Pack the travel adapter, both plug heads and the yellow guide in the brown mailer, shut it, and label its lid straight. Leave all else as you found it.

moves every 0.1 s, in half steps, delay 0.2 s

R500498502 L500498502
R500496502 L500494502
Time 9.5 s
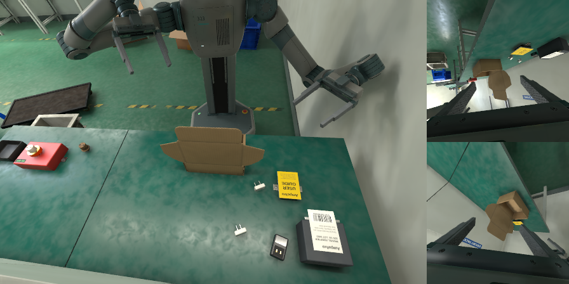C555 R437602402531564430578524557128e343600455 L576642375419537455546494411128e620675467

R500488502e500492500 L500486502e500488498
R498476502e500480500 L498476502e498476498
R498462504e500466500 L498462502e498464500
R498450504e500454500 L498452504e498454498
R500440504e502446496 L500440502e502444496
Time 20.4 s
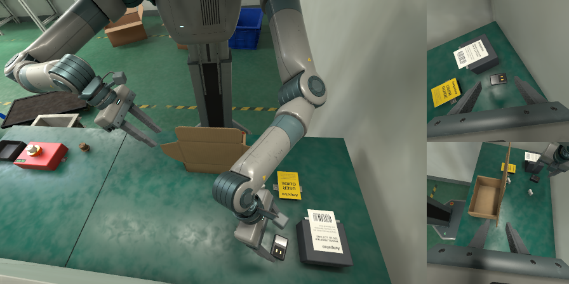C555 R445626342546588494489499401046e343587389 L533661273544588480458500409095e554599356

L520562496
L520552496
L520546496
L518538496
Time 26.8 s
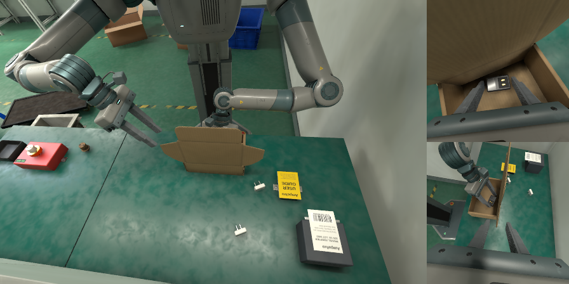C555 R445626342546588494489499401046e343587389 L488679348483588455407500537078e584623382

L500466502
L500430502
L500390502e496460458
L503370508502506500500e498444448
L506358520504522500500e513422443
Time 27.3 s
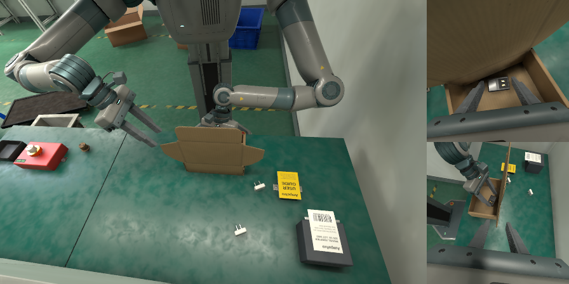C555 R445626342546588494489499401046e343587389 L488672348482588455407500537078e584622381

L513352533506542498500
L520346544508558495500
L526342550510570495500
L536342545512574495500
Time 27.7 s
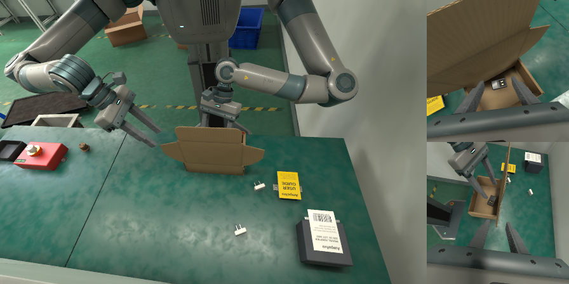C555 R445626342546588494489499401046e343587389 L489649351477589460413500550078e586610372

L545342534512576497497
L556344517510576499500
L564346503508578499500
L579358479506578501500
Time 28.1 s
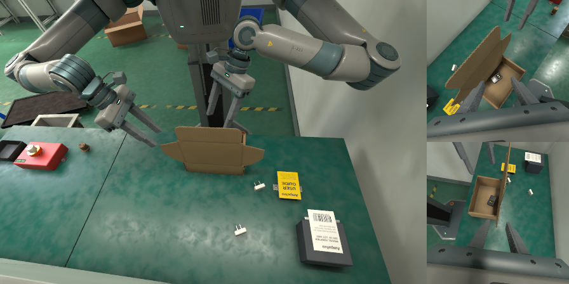C555 R445626342546588494489499401046e343587389 L495622357466591478442498581075e597587366

L587374459506576503500
L589408440504568504500
L583440433502560504500
L571474434500550502500
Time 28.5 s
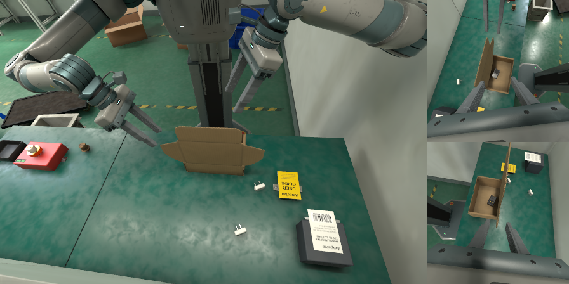C555 R445626343546588494489499401046e343587389 L508599353460592498483494598075e612568371

L561500435500546500497
L560536427498552500500
L563570414498560500500
L559604413496568500500
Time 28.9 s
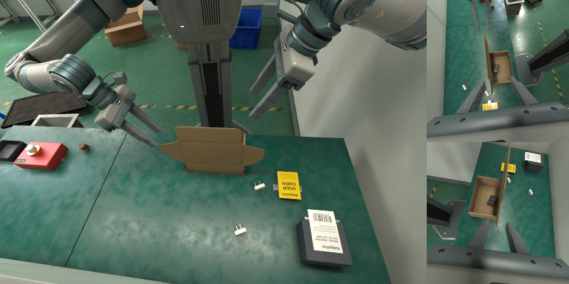C555 R445626342546588494489499401046e343587389 L521595341460591512514493599072e615566374

L549630418494570501500
L534648433492572501500
L522656446492570499500
L511662459490570497500e433554469
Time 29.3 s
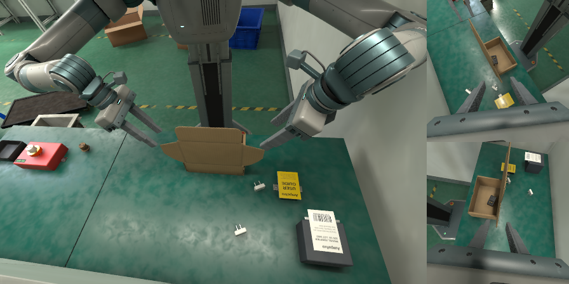C555 R445626342546588494489499401046e343587389 L530612326466590526551495586072e609573371

L503664468488568497497e431552470
L498656474486564497500
L496640480488556497500
L495610486490544497500
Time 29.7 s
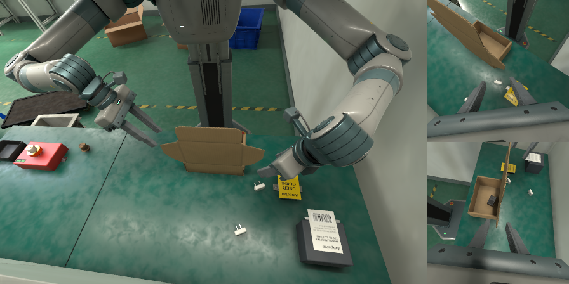C555 R445626342546588494489499401046e343587389 L532639319477592533581499559069e599582366

L495580492492532497500
L498546496494518497500
hold
hold
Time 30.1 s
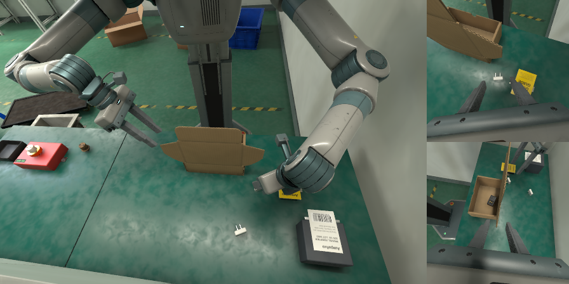C555 R445626342546588494489499401046e343587389 L531657316487593533593500537069e590590363

L500500502498502500500
hold
hold
hold
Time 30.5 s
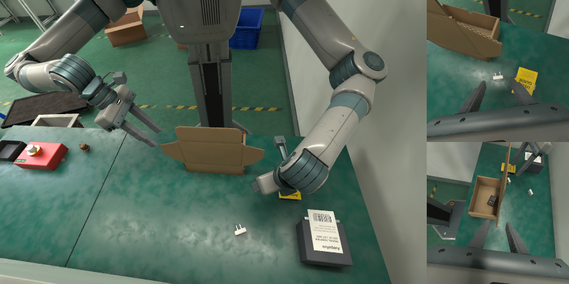C555 R445626343546588494489499401046e343587389 L531659316489594532594500534069e589590363

L499526508
L497552514500502500500
L496572520
L494570519500504500500
L494564519
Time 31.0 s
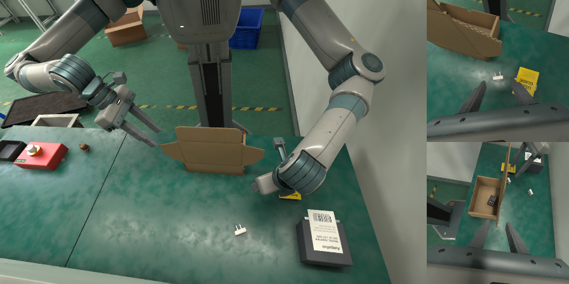C555 R445626343546588494489499401046e343587389 L531663317489594532594500534069e589592364

L495556514
L497550514
L497544514
L497530510
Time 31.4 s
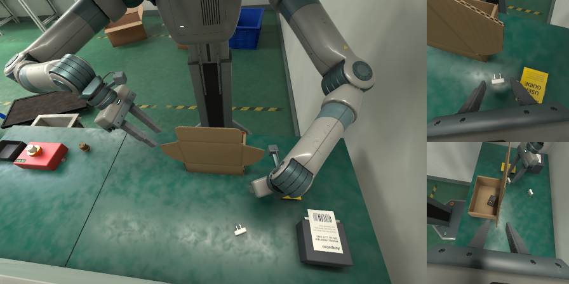C555 R445626342546588494489499401046e343587389 L530673319489594533595499532069e587598365

hold
hold
L500498502498500500460
L500498502498500500460
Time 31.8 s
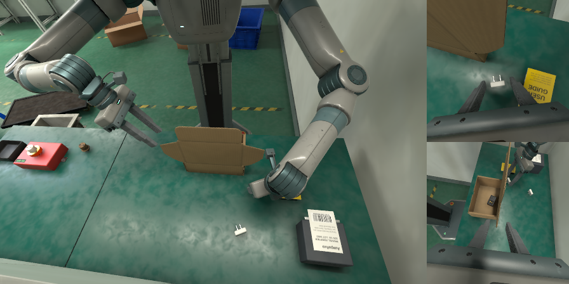C555 R445626342546588494489499401046e343587389 L529681321489594533595499532069e586601367

L502498502500500500460
L500498502500500500461
hold
L500498502
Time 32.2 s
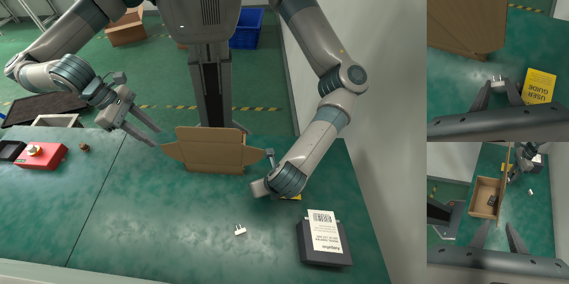C555 R445626342546588494489499401046e343587389 L529681321489594532595500532039e586601367

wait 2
L502466502e507480493
L506430499500496500500
L517390489500490500500
L529368482502482502500
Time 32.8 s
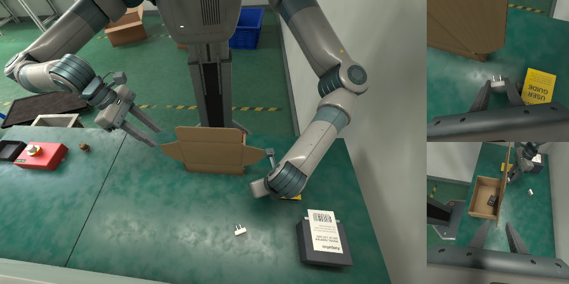C555 R445626342546588494489499401046e343587389 L529680321489594532595500532039e587601367

L534352477500478502500
L537348483500474500500
L532346495500472500500e542430498
L525348512502472500500e542432502
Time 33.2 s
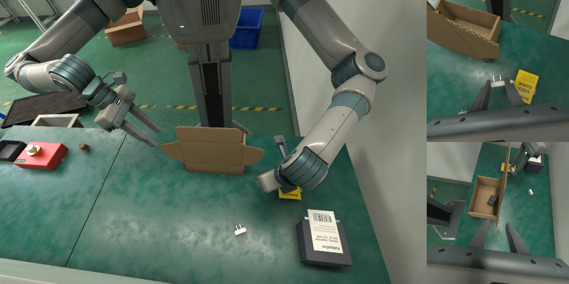C555 R445626342546588494489499401046e343587389 L533659318486594531592500540039e593591366

L513356533502472500500e549426510
L502376550502474500500e549428514
L493406557502480500500
L485434559502482502500
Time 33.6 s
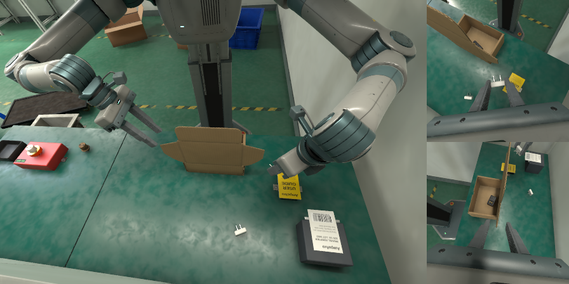C555 R445626342546588494489499401046e343587389 L537634319482594528584500555039e602579367

L470450575502480502500
L456458594502476502500
L435474614502472500500
L420492625502470500500
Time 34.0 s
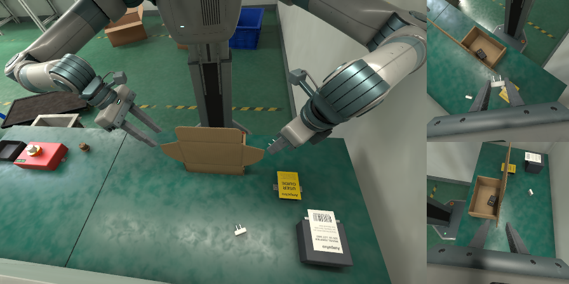C555 R445626343546588494489499401046e343587389 L535620329478594525576500565039e609572370

L406516624502468502500e501520506
L399534617502466502500
L392552601502464502500e469558489
L387566588502464502500
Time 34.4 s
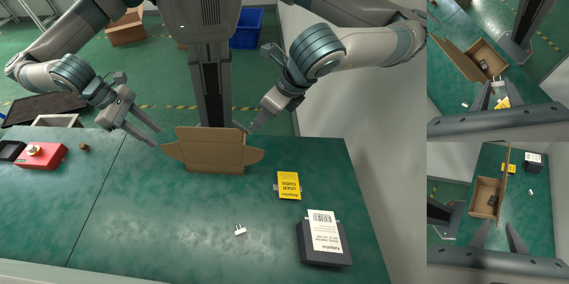C555 R445626343546588494489499401046e343587389 L523618348475594521564500577039e613573373

L381578570500462502500
L380586552500462502500
L378592530500460502500
L380594510500462502500
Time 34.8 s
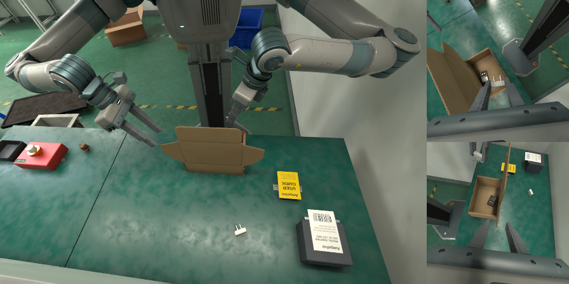C555 R445626342546588494489499401046e343587389 L505629363471594516546499589039e605583370

L391590493498464502500
L406580482498468500500
L430562480498474500500
L450546482498480500500
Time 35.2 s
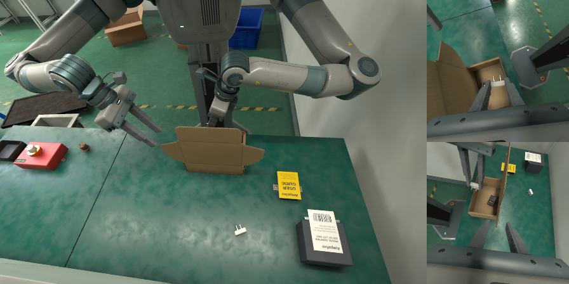C555 R445626342546588494489499401046e343587389 L484645366467594509525499597039e589598366

L473524488
hold
hold
hold
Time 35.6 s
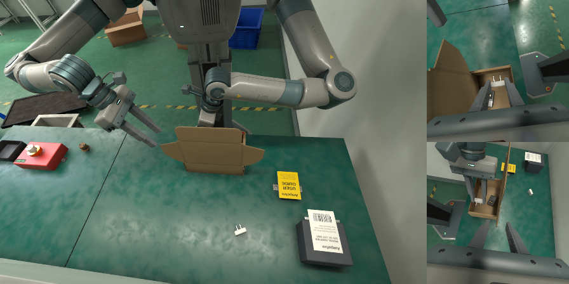C555 R445626342546588494489499401046e343587389 L474653363467594505513499599039e580605366

L502532502
L500566502
L500592502500498500500
L502596500
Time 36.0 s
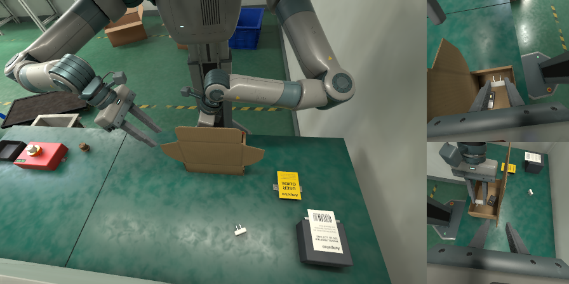C555 R445626343546588494489499401046e343587389 L473657363466594504512500599039e579606366

L502586500
L502570500
L502554502
L502540502500500500513
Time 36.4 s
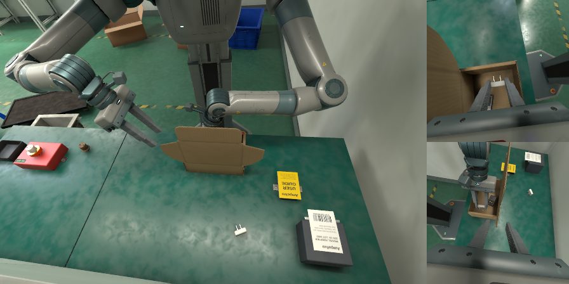C555 R445626342546588494489499401046e343587389 L473673363466594504511499599039e579613371

L502524502
L500510502
hold
hold
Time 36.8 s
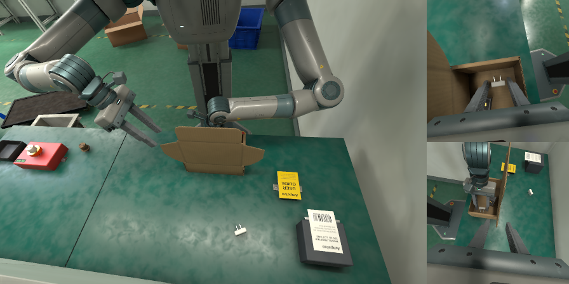C555 R445626342546588494489499401046e343587389 L473679362466594504511499599052e579617374

hold
L502468502
L502434502
L502398500
L506380503498502500500
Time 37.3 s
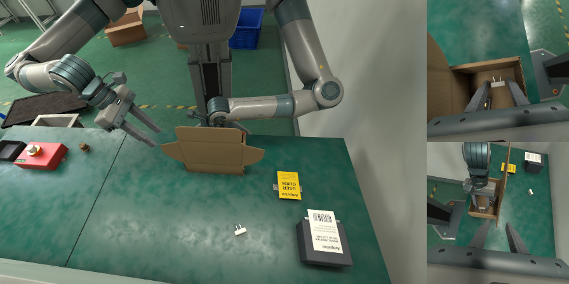C555 R445626342546588494489499401046e343587389 L473679363466594504511499599052e579617374

L517366513496508496500
L532360519493516493503
L548356526491524487500
L560356525489528485500
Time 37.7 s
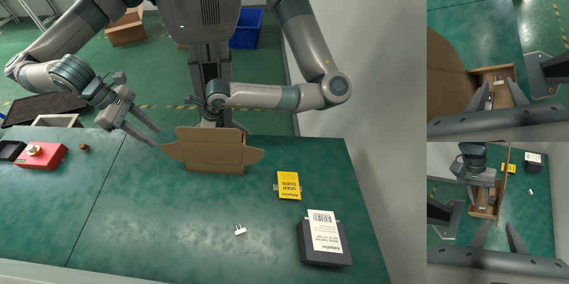C555 R445626342546588494489499401046e343587389 L474660363467594503512501599052e580608368

L570356518489530483500
L575358508489532483503
L582362491489532483500
L586368475489532483500
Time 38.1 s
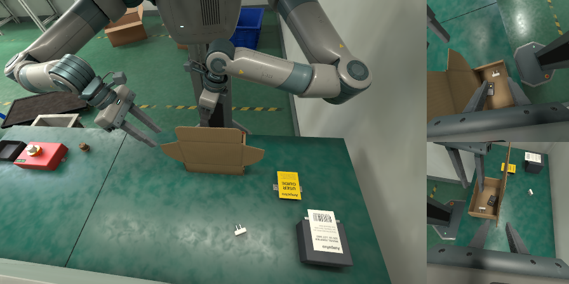C555 R445626342546588494489499401046e343587389 L483635366474597501527506596055e582592360

L587384457489530483500e552376498
L582400445491528485500e555380507
L568428444491522487500e547406512
L555450443493518489504e531444511
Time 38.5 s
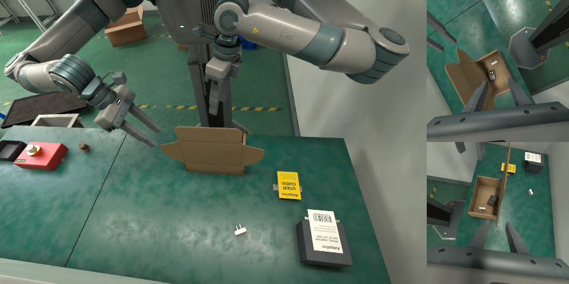C555 R445626342546588494489499401046e343587389 L497613363484599498544509589058e588571356

L552470423491520489500e529464514
L556484397491524487505e527458514
L556508375487528485500e523468512
L549534363487528485500
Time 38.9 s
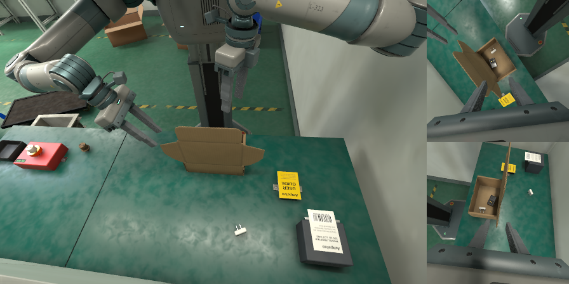C555 R445626343546588494489499401046e343587389 L507603352490599495556510582062e595558359

L535560363485530483500
L521580366485530483503
L506600377485530483500
L494610386485530483500
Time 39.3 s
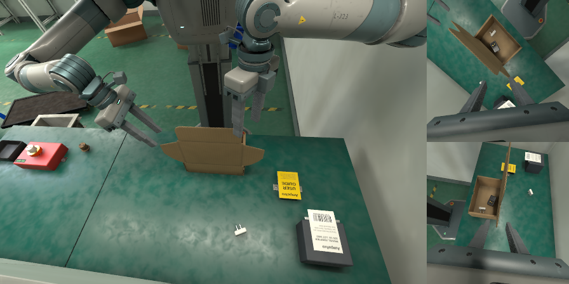C555 R445626343546588494489499401046e343587389 L515607330497599490570509571065e597555360

L487618395485530483500
L480624401485530485500e442552479
L474628408485530485500
L469630414485530485503
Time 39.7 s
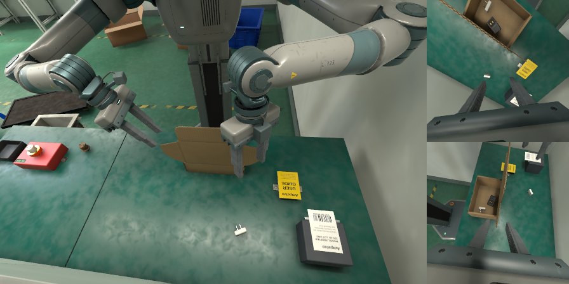C555 R445626342546588494489499401046e343587389 L515625309505598482582506557068e590563356

L468622426485528485500
L469608438485524489500
L476584454487518491500
L481560467492514495500
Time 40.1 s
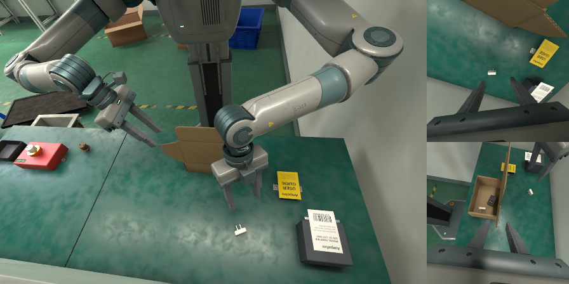C555 R445626342546588494489499401046e343587389 L511646294510596474591502542071e578572353

L489534483
hold
L498504500
hold
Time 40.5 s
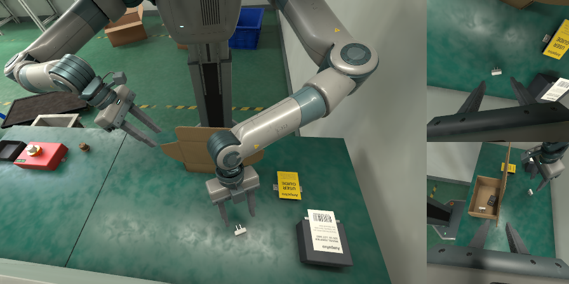C555 R445626342546588494489499401046e343587389 L508658287512594469594499533071e571578352

hold
L504526496498502500500
L505552490
L507572485
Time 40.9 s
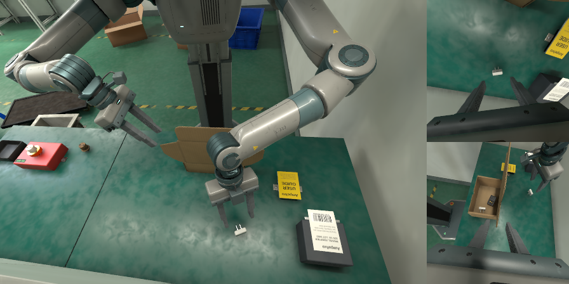C555 R445626342546588494489499401046e343587389 L507659286511594468595500532071e571579352

L507572483500502500500
L507566485
L507556487
L507548489
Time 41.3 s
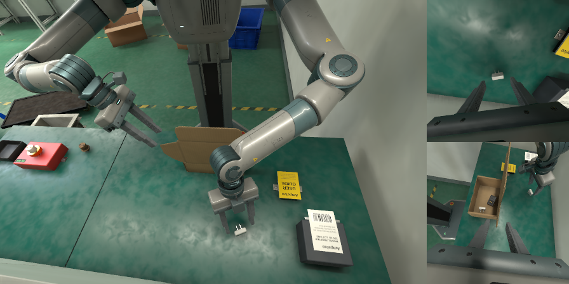C555 R445626342546588494489499401046e343587389 L508671284511594468595500531071e569584353

L505542492
L504530496
hold
hold
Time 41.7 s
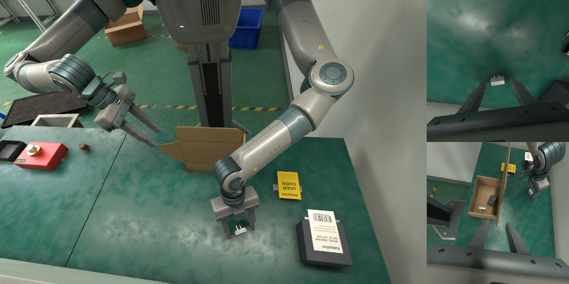C555 R445626342546588494489499401046e343587389 L509680282511594468595499531071e566589354

L502498502500500500460
L502498502500500500460
L502498502500500500460
L500498502500500500490
